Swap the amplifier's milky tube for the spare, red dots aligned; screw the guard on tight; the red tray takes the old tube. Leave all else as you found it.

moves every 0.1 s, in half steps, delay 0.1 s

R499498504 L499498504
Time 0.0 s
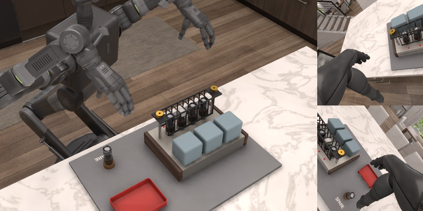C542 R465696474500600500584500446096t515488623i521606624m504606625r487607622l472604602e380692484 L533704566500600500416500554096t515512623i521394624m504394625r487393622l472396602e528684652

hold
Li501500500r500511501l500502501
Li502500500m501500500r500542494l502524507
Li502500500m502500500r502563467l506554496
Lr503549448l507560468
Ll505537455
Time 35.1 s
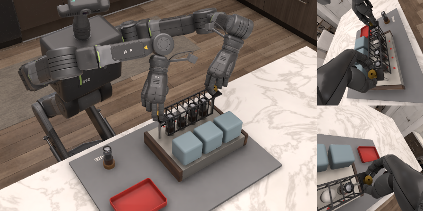C542 R499720486500600500470500405023t515527624i523565625m506565625r490540566l479539560e426677497 L547720517499600500565500576023t515472624i524435626m507434626r490460566l479461560e547704602

Ri500495500m500499500 L495498502501518498500t500501500i500501500m500505500
Ri500494500 L495496502501502498500t501500500i499503499m500501500
R497498503500474500500t501505499i500498499m500496498 L497498503500476500500t501490497i499506498m499503498r500500499l500500499
R499498504500434500500t501513497i499495498m500493498r500501498l500500498e451482471 L499498502500434500500t502482495i499508498m499506497r500500497l501500497e510494559
R497498503500402500500t502518495i498492497m499491497r500500497l501500497 L499496502501402498500t502482495i499508498m500507497
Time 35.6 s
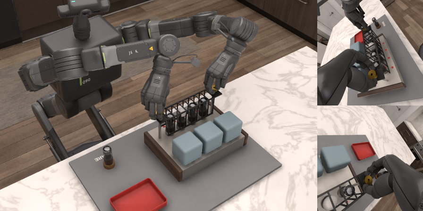C542 R499720486500600500467500406019t515527624i524561626m506562625r490540566l479539560e430679499 L547720517499600500568501573018t514471624i524438625m506438625r490460565l478461559e546704598

R495496502500388500500t501515496e414496439 L496496501501388498500i498509497r500500497l501499497
R497498501503386499500t500515496i499491497m499490496r500500497l501501497 L496496501500386500500i498511497m500507497r500500497l501499497
R497498501503384499500t499516495i499490496m500490496r500500497e418532432 L496496501500384500500t503482494i498511496m499509496
R496498501503382499500t499520494i498488496m500488495r500500497l500500498 L496496501500382500500t504479493i497513496m499510496r500500497l500500498
R496496501501380498500t499520493r500500497l500500498 L496496501500380500500i497512496l500500498e476444489
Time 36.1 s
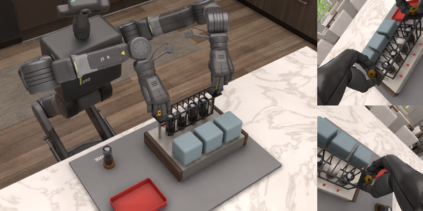C542 R499720486499600500558501418017t517530624i524561625m506562625r491540561l479540555e410680485 L547720518499600501480499598016t513470624i525439625m506439625r491460560l479460554e547699614

R496496501501380498500l500500498 L496496499501380498500r499499497l500500498
R496496501501382498500r499501497l500501498 L496496499501382498500l500499498
R497496501501382498500 L496496499501382498500e460444424
R498496499503384499500e533580478 L497496501502384501500e470464447
R496496499503398499500t499519493i498489496r500501499l500501499 L497496501503398499500t505478492r500499499l500499499e456462416
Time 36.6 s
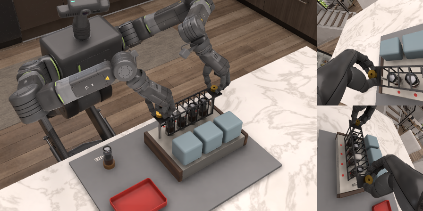C542 R499720486499600499600501505017t516530624i524561625m506562626r490541557l478541552e402696473 L547720518499600499407500536016t513470624i524439625m505439625r490459557l479459552e540686606

R498498499503438499500 L496496499503436499500
hold
R497496501r500502499l500500499 Lr500498499
Rt498516495i499492497m500490495 L497496501
R496496501500500500500t498513496i499493498m500491496
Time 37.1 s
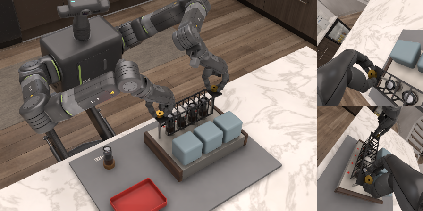C542 R499720486500600501591500541017t516530624i524561625m506562625r490542556l478542551e408705471 L547720518500600500400500500016t514470624i524439626m505439625r490457556l478458551e534681596

hold
Rt499509498i499496499m500494498 Lt503486496i498508497m500506497
Rt500502500i500499500m500498500 L496496499500498500500t501497499i500502499m500501499
R496498499500510500500t500499500i500501500m500501500 L496496499500510500500t500501500i500499500m500499500
R496498499499548502500t500499500 L496496499500548500500t500501500i500499500m500499500
R496498501499588502500t500498499i500502499m500501499e463456503 L497496501499588502500t500501500i500498500m500498500e535528568
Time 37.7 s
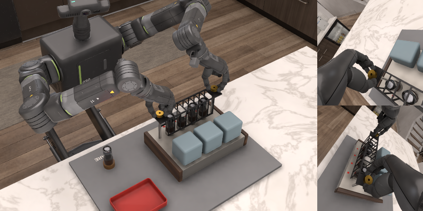C542 R499720486500600501593500537020t515528624i524563626m506564626r490543556l478542551e408704471 L547720517500600500400500504019t513472624i525437626m505437625r490457556l478458551e535681596

R497498501498612499500t500498499i500502499m500502499 L497498503499612502500t500502500i500497500m500498500
R497498501498616499500t500496500i499506499m500506499r500499502l500499501 L497498503498616499500t501505500i500493500m500494500r500501502l500501501
R499498502500618500500t500497501i499506500m500505500r500496504l501498505 L497500501498618499500m501494500r500504504l501502505e536556560
R499498502500620500500i499504501r500499505l501499504 L500500500500618500500t501502500i499497500m501496500r500501505l500501504
R499498502500620500500i500501500r500499503l501498504e556438557 L500498500499618502500m501499500r500501503l500501503
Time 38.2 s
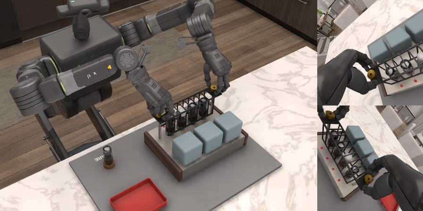C542 R499720486499600500584501446031t515524624i524570625m506569625r490540559l478540554e403691475 L547720517500600501445499584031t514476624i524431626m506430625r490459559l479460554e544691612

R499498502500618500500i500499500r500501504l500499504 L499500502499618502500r500499504l500501504
R500498500500618500500l500499504e581460570 L499498502497618501500l501501504
R497498501500614500500t500503500i500498500m500498500r500500505 L498498499498616499500t501498500i500503500m500503500r500501505l501500504
R495498502499614502500t500506500i500495500m500495500r500499503e584470586 L496498499498614499500t501496500i500506500m500505500r500501503e498516425
R495498502499608502500 L494498498498608499500t500496500m500505500l500500501
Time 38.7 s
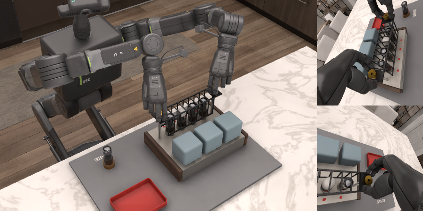C542 R499720486500600500500500400028t515525624i524568625m506569625r490541565l478539559e420679490 L547720518499600500541500591028t515475624i524432626m506432625r490459565l479461559e548702609

R497494503500574500500t500501500i500495500m501495500e562510546 L496496501498576499500t500496501i500506500m500505500
R497500501500534500500t501500500i500495500m501495500 L496498501500536500500t500497500i500506500m500505500
Ri500495500m501500500 Lt500501500i500501500m500505500
R497498503500494500500t500499500i500495500m500501500 L497498503501494498500m500506499
R497498503500460500500t500505499i500499499m499498499e469486485 L499498504501460498500t500498499i500502499m500501499
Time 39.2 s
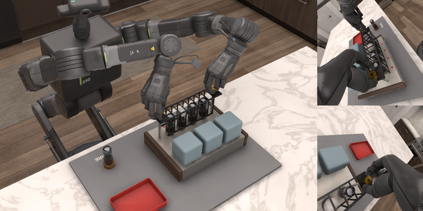C542 R499720486500600500458500409021t515526625i524561626m507564625r490540566l478539559e431679500 L547720517499600500575501566021t515474625i524437626m506439626r490460566l478461560e546703596

R497498501500420500500t501512497i499495498m499493498r500500498l501501499 L499498502501420498500t501489498i499507498m500504498r500500499l500500499
R495498502501394498500t501512497r500500497l501501497e417490442 L497496503500392500500t502482495i498511497m500508496r500500497l501500497e509484586
R495496502503386499500t500513496i499494498m500494498r500500497 L495496502500384500500t503477492i498515495m499512494
R496496501503382499500t499516495i499492497m500492497r500500497l501500497 L496496501500382500500t504478493m499513494r500500497l501499497
R496496501500382500500t499517495i498490497m500491496r500500497 L496496501500382500500r500500497l501499497
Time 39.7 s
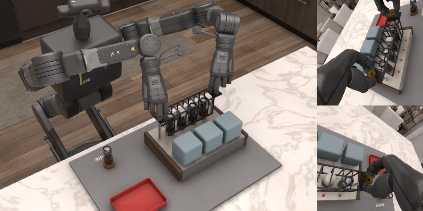C542 R499720486499600501529501404017t517530624i524561625m506562625r490540563l479540556e417677491 L547720517499600501512499599016t513470624i525439626m506439625r490460563l479461557e547701611

R496496501501380498500t500520494i498489497m499489496r500500497l500500498 L496496501498380499500r500500497e479448510
R496496501501378498500t500521493i498489496m499489495r500500497l500500498 L494496500499378497500r500500497l500500498
R496496501501378498500l500500498 L494496500501378498500
R496496499501382498500r500501497l500501498 L494496500501380498500m499511495r500499497l500500498e463442433
R496496499503386499500 L496496501501384498500
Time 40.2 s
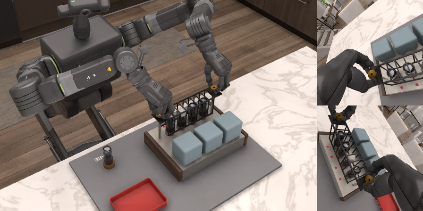C542 R499720487499600500597501474016t516530624i524561625m506562625r491540559l479540553e402691475 L548720518499600500422499563016t513471624i525440625m506440625r490460559l479460554e543689611

R496496499503386499500t500520493i498490497 L496496501501386498500t506479493i497512496e453452413
R496496499503412497500t500510497i499495498m500495498r499500500 L496496501501412498500t503490497i498506498m500505498r499500500
R496496499501454496500t500499500i500499500m500500501r500499501l500499501 L494494498501454498500t499500500i501500500m501500500r500501501l500500501
R496496499500512500500i500501500m500501500 L496496499501512498500t500501500i500499500m500499500
R497496501499566502500t499499500i500501500m500502500e471468502 L496496501500564500500t500501500i500499500m500499500
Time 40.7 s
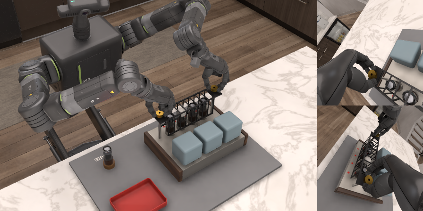C542 R499720486500600500591500541019t517528624i524562625m506563626r490540558l478540553e407703472 L547720518499600500400499500019t512472624i526438626m506438626r490460558l479460553e534680596

R497498501500600500500t499498500i500502500m500502500 L496498501498600499500t501502500i500498500m500499500
R497498501500612500500t500497500i500503500m500502500e474436520 L497498501497612501500t500503500i500497500m500497500e542546579
R498498499500616500500t499496500i499506499m500505499r500500502l500500502 L497498501498616499500t501504500i499492499m500493499r500500503l500500502
R498498499500620500500i499506499m500504499r499501505l501499503 L498498499498620499500t502502500i499494499m501493499r500500504
R499500502500620500500t499499500i500503500l501500505e546432555 L497500501498620499500i499497500m501496500r500501503e528558534
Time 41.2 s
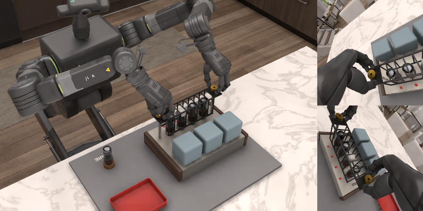C542 R499720486499600500590501457028t516525624i524568625m506568625r491540559l478539554e402691475 L547720517500600500435499576029t513476624i525432625m506432625r491460560l478460554e542689611

R499498502500618500500r500499503 L500498500499618502500r500500502l500500502e524558504
R499496502498618499500r500500502l500500503 L499496502500616500500m500501500r500500502
R497498501500620500500r500500502 L500498500500618500500l500500502
R497500501499620502500t500505500i500496500m501496500r500501502e595486573 L496498499498618499500t500495500i500506500m500505500r499500503l501501503
R496500501501616503500r500500502 L496500499497616501500
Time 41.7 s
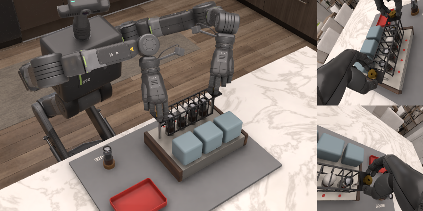C542 R499720486501600500511500401030t515525624i524569625m506569625r490540565l479539559e417678490 L547720518500600501530499595030t515476624i524431626m507431625r491460564l478460557e548702611

R497496503499596502500t500505500i500495500m500496500r500500501 L496498501497598501500i500506500m500505500
R497498503500556500500t500499500i500495500m500496500 L496498501498558499500t500496500i500506500m500505500
Ri500495500m500496500 Lt500501500i499502500m500505500
Ri500495500m500496500 Lm500505500
R495498502502478501500i500495500m500501500 L497498503503478499500t500495499i499505499m500501499
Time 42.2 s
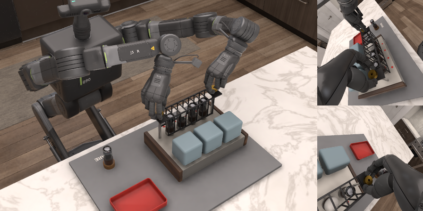C542 R499720486500600500458500409021t515526625i524562625m506563625r490540566l479539559e431679500 L547720517499600499575501566021t515474625i524438626m507438626r490460566l479461559e546704596

R497498503502440501500t501506499i499498499m500499499e451474482 L499498502503438499500t501485497i499508498m499503498r500499498l500499498
R497498503500404500500t501515497i498495498m500495498r500500498l500501498e422470463 L499496504501402498500t502480495i499509497m499506497r500500497l501500497
R497498503500386500500t502522493i498491496m499491496r500500497l501500497 L497496503500386500500i498510497m499508497l501500497
R496498501501380498500t501522493i498487495m499490496r500500497l501500497 L496496501500382500500t503482494i498511496m500509496r500500497l501500497e497472567
R496498499503380499500i498485495m499489496r500500497l501501498 L496498499500382500500t504481493i498513495m500511495r500500497
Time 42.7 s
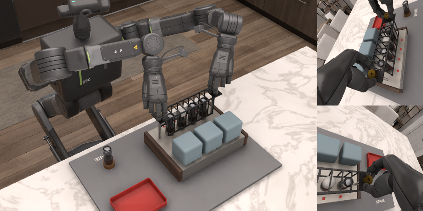C542 R499720486499600500521500402018t516530624i524562626m506562624r490540564l479539557e419675493 L547720518499600501520499598018t513470624i524438626m506438625r490460563l479461556e548703609

R496496501501382498500r500500497l501500498 L496496499501382498500t504478492i498514495m500511495r500500497l500500498
R497498501501380498500r500500497l500500498 L496496501501380498500r500499497l500500498e478448490
R496496501501380498500r500500497l500500498 L496496501501380498500t505477493i497512496l500499498
R496496501503382499500 L496496501501382498500r500499498l500499498
R496496501503382499500t500521493r500501497l500501498 L496496501501382498500e461444426
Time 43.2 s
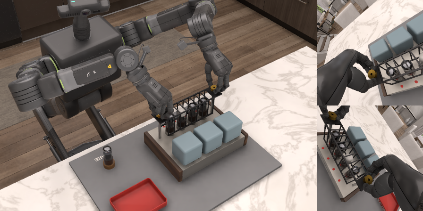C542 R499720486499600500594501466017t516529624i524562626m505561625r490540559l479540554e402688477 L547720518499600500428499569017t513471624i524439626m507438625r490460559l479460553e544692612

R496498501501384498500 L496496499501384498500r500499498l500499499
R496498501501400498500 L496496501503398499500
R496498499501440498500r499501499l500501499 L496496501503438499500
Lt506477492r500499499l500499499
R497496501500496500500t500518494i498488495m500492496r500501499l500501499
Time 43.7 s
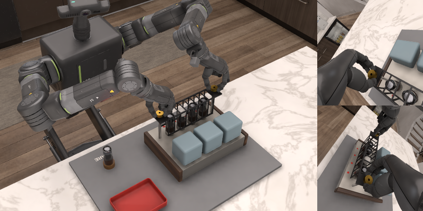C542 R499720486500600500591500541017t515529624i524561626m505561625r490541557l478541552e407702472 L547720518499600500400499500017t513471624i524439626m507438625r490459557l478459552e536683596

Rt501521493i497486495m500491496r500502499
Rt501520493i497487495 L496496499
Rt500515496i498490497m500494498
hold
R496496499
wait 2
R496496499500498500500t500510497i499493498m500496498 Lt503485495i499508497m499507497r500499500e494490500
R496496499500504500500t500502500i500498500m500499500 L496496499500506500500t501496499i500502499m500502499r500499500e492484505
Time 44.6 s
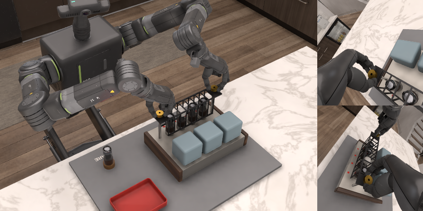C542 R499720486500600500591500541018t514529624i524562626m506561625r490543556l478542551e407703472 L547720518499600500400499499017t515471624i524439626m507438625r490458556l478458551e536683595

R496496499500542500500t500499500i500501500m500501500 L496496499500540500500t500501500i500499500m500499500r500501500e504490536
R496498501500582500500t500499500i500501500m500501500 L496496499500580500500t500501500i500498500m500498500r500501500
R495498502500608500500t500498500i499502500m500502500 L497496501498608499500t500502500i499498500m500498500
R497498503500616500500t500497500i499502500m500502500 L499498504497616501500t500502500i500498500m500498500
R499498502500618500500t500495500i499506499m500505499r500499502l500499501e512428538 L499498504499618502500t500505500i500493500m500495500r500501502l500501501
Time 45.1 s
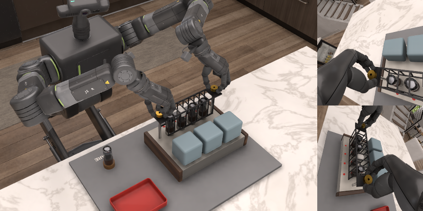C542 R499720486499600500600501497022t514527625i524564626m506565626r490543556l478542551e402696473 L547720517499600501410499543022t514473624i524436626m506435625r490458556l478458551e539684605

R500498500500620500500t500498500i500506499r500497503l501497503 L499498502500620500500t501503500i500494500r500501506l501503503
R498498499500620500500i500504499r500499505l500499504e553432560 L499498502498620499500t501501500m500497500l500501504
R497498501500618500500i500501500r500499504l500499503 L499500502497616501500l500501503
R497498501500616500500t501500500i500499500l500501504 L497498501497614501500i500501500r500500502l500499504
R499498504500616500500t501503500r500499505l501499505e589476571 L498498499498616499500t500498500i500503500m500501500r500500504l501501505e506530449
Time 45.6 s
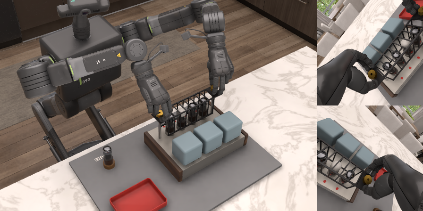C542 R499720486500600501551500414031t514524625i524571625m506570625r490541561l478540555e410680484 L547720518499600501488499599031t515476624i524430626m506430625r490459562l478460555e547699614

R497498501499616502500t501506500i500495500m500496501e591484578 L496498499498616499500t500495500i500506500m500505500
R497498503499612502500 L496498499500614500500i500507500m500505500
R497498503500582500500t500502500i500495500m500495500e573520544 L496498501500584500500t500496500i500507500m500505500
R497500503502542501500t500500499i500495500m501494500r500500501 L496498501498544499500t500496500m500505500
Rt500499500i500495500m501494500 Lt500501500i500501499m500505500
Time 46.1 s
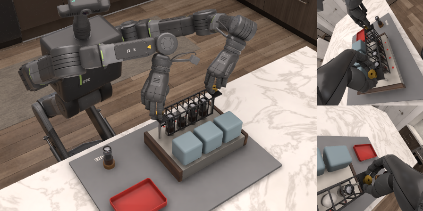C542 R499720486500600500463500407023t515528625i524565625m506565626r490540565l479539560e430678500 L547720518499600500572501570021t515472624i524437626m506435625r490459566l479461560e546703598

R495498502500498500500i500495500m500495500 L495498502501498498500t500498500i499504499m500501500
R497498503500468500500t500502500i500499500m500498499e476486491 L497498501503466499500t500489497i499508498m500504498r500500499l500500499
R497498501500428500500t501512497i499496498m499495497r500500498l500500499e440468478 L499498502503426499500t501481494i498510497m500506496r500500497l500500497
R497498503500396500500t502520494i498491497m499492496r500500497l501500497 L497496503501396498500t501481494m500507497l501500497
R497498503501386498500t502523492i498488496m499490495r500500497 L497496501498386499500t502481494i498511496m499509496r499500497e502476577
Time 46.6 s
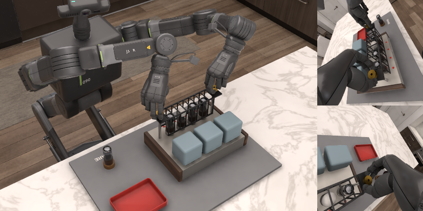C542 R499720486500600500478500402019t515527625i524562626m506561625r490540566l479539560e426676498 L547720518499600501559500581018t515471624i524439626m507438625r491459564l479461558e547703602

R497498501503384499500t501521493r500500497l501500497 L498496499498384499500t503480493i498513496m499511495r499500497l501499498
R497496501503384499500i498485495m500489495r500500497 L498496499500386500500t504478493m499512495l500500498
R497496501501382498500m500489496r500500497l500500498 L497496501501382498500r500500497l500500498
R497496501501382498500r500500497l500500498e442562438 L497496501500380500500l500500498e476444485
R497496503501380498500t501521493i498486495l500501498 L497496501500378500500t504478492r500499497l500499498
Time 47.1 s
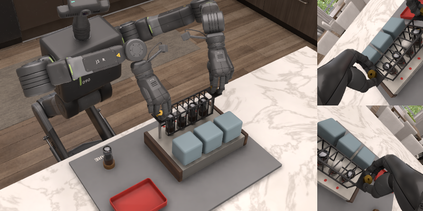C542 R499720486499600500569501428016t515530624i524562626m506560625r490540561l479539555e406682482 L547720517499600501467499594017t514470624i524440626m506438625r490460560l479461555e546696615

R497496503500382500500r500501497l500501498 L497496501500380500500
R496498501502386501500 L497496501501384498500r500499498l500499498e460446424
R496498501502386501500 L497496501501386498500
R496496501503404499500t501512497i498492498m500494498 L497496501501406498500t502487497i499507498m500506498
R496498501503444499500t500501500i500499500m500499500r500500501 L497496501500446500500t500499500i500501500m500501500r500500501l500500501
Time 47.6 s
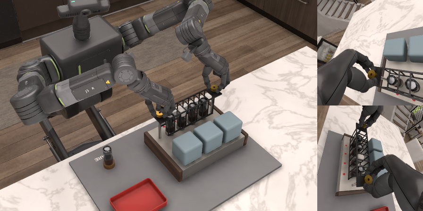C542 R499720486499600499598501518016t515530624i525562626m506560625r490541557l479540553e403698472 L547720517500600500403500523017t515470624i524440626m506438625r490459557l478459552e537682601

R495498502502500501500t500499500i500501500m500501500 L497496503500500500500t500501500i500499500m500499500e497496497
R497498503501556503500t499499500i500501500m500501500 L497498503499556502500t501501500i500498500m500498500e518510543
R497498503499596502500t500498499i500502499m500502499 L497498503500596500500t501501500i500498500
R497498503500612500500t500498499m500502499 L497498503500612500500t500502500i500498500m500497500
R497498501500618500500t500495500i499506500m500506499r500500502l500500502 L497498501500618500500t500504500i499492499m500495500r500500502l500500502
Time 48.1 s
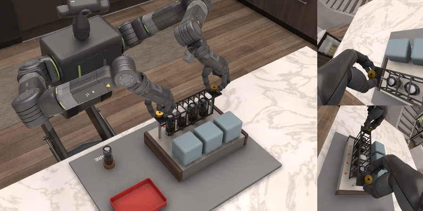C542 R499720486500600500600500510022t514528624i525564626m506564626r491540558l479540553e403698472 L547720518499600500405499532022t515473625i525436626m506435626r490459558l478459553e538683603

R498500499500620500500t500497501i499505500m500506499r500500504l500499504 L498498499499620502500t500503500r500501504e535558557
R500500500500620500500i499503500m500504500l500499502e542430554 L500498500497620501500t500501500i499495499l501502503
R500498500500620500500m500501500l500500502 L500498500497620501500i499500500r500500504l501502503
R500496500500618500500m500499500r500500502l500500502 L499498502497618501500i500501500r500499503l500500503e523560483
R497498501499620502500e588464574 L498498499497620501500i500501500r500500502l500500503
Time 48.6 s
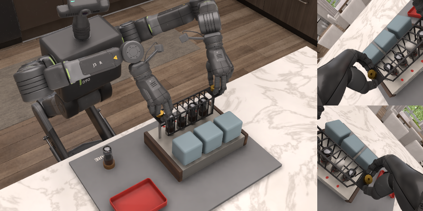C542 R499720486500600501562500421031t515524624i524570625m506571625r491540562l478539556e407682482 L547720518500600501476499597031t515476624i524429625m506431626r490460562l478461556e546696615

R497498501499620502500t500505500i500496500m501496500r499500504l501500503 L498498499497618501500t500495500i500503500m500505500r500501503
R496498501499618502500t500506500i500495500m501495500e595492577 L496496499498618499500i500505500m500506500r500501502
R495498502500604500500t500506500i500495500m500495500e586516557 L494498500498604499500t500495500m500506500l501500501
R495498502500562500500t501500500i500495500m500495500 L494498500498564499500t500495500i500505500m500506500
R496500501500526500500i500495500m500495500 Lt500501500i500505500m500501499
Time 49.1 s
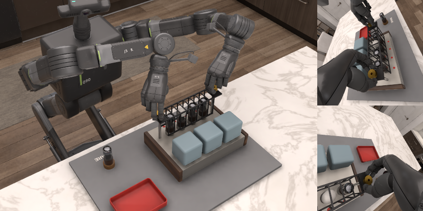C542 R499720486500600500469500405022t514528625i524565625m507565625r490540566l479539559e428677499 L547720518499600500567500574022t515471625i524434625m506435626r490460566l479461559e547704600

Ri500499500m500495500 Li500505500
R497498503500486500500i500501500m500497500 L497498501501486498500t499496499i500501500m500503499
R499498502502448501500t501509498i499496499m500498499r500500499e460474488 L500498500503448499500t501485496i499503498m500507498r500500498l500500499
R497498501502410501500t501518495i499491497m499494497r500500497l500500497e426466469 L500498500502410501500t502478494i499506498m500510497r500500497l500500497
R497498501500386500500i499490497m499493496 L497496501500386500500t502478493i499509497m499512496r500500497
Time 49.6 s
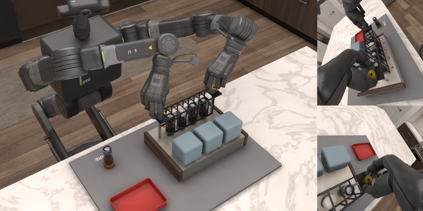C542 R499720486500600500470500405020t515528625i524563626m506561626r490540566l479539560e428677499 L547720517500600501566500575019t515471625i524438625m506437626r490460566l479461559e547704600

R497498501501380498500i498490497r500500497 L496498501498382499500t502478493m499512495r500500497l501500497
R497498501501382498500t501517495i498488496m500492496r500500497l501501498 L496498499501382498500t502478492i498511496m499514494r500500497
R496496501501384498500l501501498 L496498499500382500500r500500497l501499498e484454520
R496496501500382500500t501520494i498487496m500491497r500500497l501501498 L496496499500382500500t502477492r500500497l500500498
R497496501500380500500t501522493m500490496l500500498 L497496501500380500500i498509497l500500498
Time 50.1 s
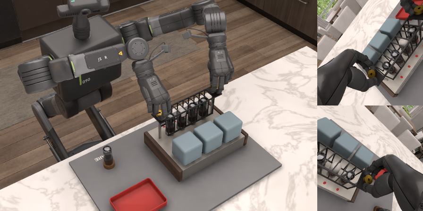C542 R499720486499600500563500422017t515530624i525562625m506561625r490540561l479540555e407680483 L547720518500600501474499597017t516470624i524439625m506438626r490460561l479460555e547698614

R497498501501382498500i497486496r500501497l500500498 L497496501500380500500r500499497l500500498
R497498501503384499500i497487495m500489495l500500498 L497496501500382500500e463444431
R496498501503386499500t500518494i497489496m500491496r500501498l500501498 L497496501500384500500
R497496501500394500500t500515495i497490496m500492496r500501498l500501498 L497496501501394498500r499499499l500499499e453454419
R497498501499428497500t500518494i497488496m500491496 L497496501501428498500
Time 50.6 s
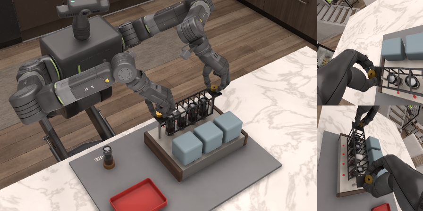C542 R499720486499600501599501510016t515530624i525562626m506561625r490541558l478541552e403698472 L547720518499600500405499531017t516470625i524439625m506438626r491459557l479460552e539685602

Rt501520493i497487495m500490495r500501499
R496496501500494500500t500518494i498488496m500492497r500501499 Lr500498499l500499499
Rt501520493i497487496m500490496
Rt501521493
Rt500518494i497488496m500491496
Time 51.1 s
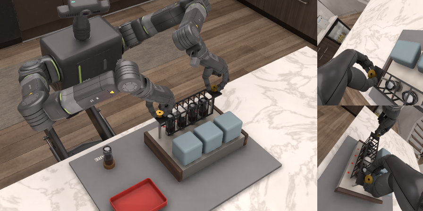C542 R499720486500600501591500542016t515530624i525562626m506561625r490543556l478541551e407702472 L547720518500600500400500500017t516470625i524439625m506438626r490457556l478458551e535682595

Rt500509498i499493498m500495498 Lt501488497i499505499m500507498
Rt500499500i501500500m500499500 L497496501500498500500t500501500i500501500m500501500
R497498501498518499500i500501500m500501500 L497496501500518500500i500499500m500499500
R497498501497554501500t500499500i500501500m500501500 L497498501500554500500t500501500i500498500m500498500e519510541
R497498503499588502500t500499500i500502500m500502500 L497498503499588502500t500501500i500498500
R497496503500606500500t500498500m500503500 L497498503499604502500t500502500i500497500m500498500
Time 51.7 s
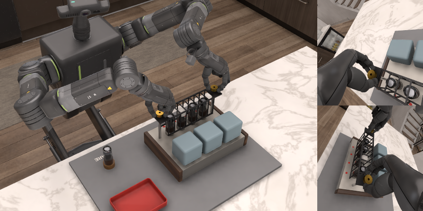C542 R499720486499600500598501520021t515528624i525565626m506564626r490543556l478541551e405700472 L547720517500600500402500522022t516472625i524436625m506435626r490457556l478458551e536682599

R499498504500608500500t501509498i498493498m500495498r500498509l501498508 L499500502497608501500t499497499i500501500m500502499r500503510l501503509e539552569
R500498500498604499500t502518495i498488497m500489496r500498507l501498506 L500500500498604499500t500488497i499506498m500507497r500503509l501502508
R498498499500582500500t502523493i497486496m500486495r500500502l500500502e519446535 L498498499498580499500t501480494i499510497m499511496r500501504l500501503
R498498499501544498500t502515495i498491497m500491497r500500497l500500498 L497496501498544499500t501476492i498511497m499512495r500500497l500500497
R496498499500496500500t502516495r500500497l501501498 L497496501500496500500r500500497l501500497
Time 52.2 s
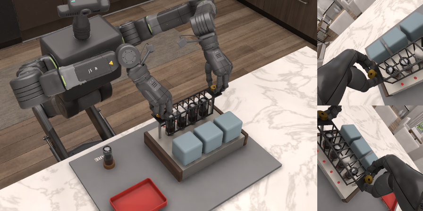C542 R499720486500600500582500443017t515531624i524562626m506563625r490541561l478540556e403687478 L547720518499600500448499585017t517470624i524438625m506437625r490460563l479461557e544693613

R496498499500448500500r500500497l501501498 L498496499500448500500r500500497l501499498
R496498501500412500500l500501498 L498496499502412501500r500500497l501499498e475454459
R496498501501394498500t501517495r500501498l500500498 L498496499501392498500t500478492l500499498
R497498501501390498500t501519494i498490497m499491496r499501498l500501498 L497496501501390498500i499509497r500499497l500500498
R497498501503394499500t501521493i498488496m499490495 L497496501501394498500e458460417
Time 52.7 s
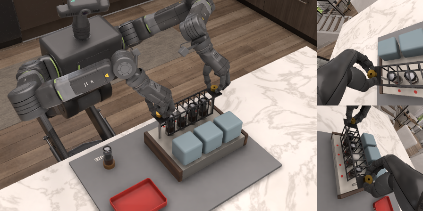C542 R499720486500600500600500496017t516531624i524562625m506563625r490542557l479541552e401694474 L547720517499600500410499544017t516469624i523438625m506437625r490460558l479460553e541687607

R497498501501416498500t500510497i499494498m500495498 L499496502500418500500t500488497i499505499m500506498r500500499
R497498501501456498500t500499500i500499500m501500500r501499501l500499501 L499496502501456498500t501500500i499500500m500501500r500501501l500500501
R499496502500508500500i500501500m501501500l500499501e496494499 L499496504500508500500t501501500i500499500m500499500
R499498504499562502500t499498500i500501500m500502500e469464504 L497498503500562500500t501501500i500498500r500500501
R497498503499598502500t499498500i500502500m500502500 L497498503500600500500t501501500i500498500m500498500
